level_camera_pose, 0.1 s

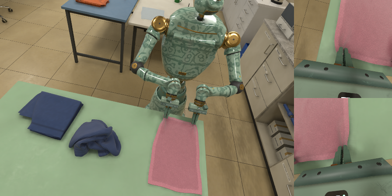R 255 923 693, -10 85 -53, -99 -2 15, 5. L 438 925 665, -8 84 -53, -99 2 17, 4. Base. Camera 1756, 10 74 67, 99 -14 0
R564731423490585447401498515005 L610731416492584447401502517004 B500500500

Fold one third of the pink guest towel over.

R565730430491587452401498515006 L611731422493587451401501517000
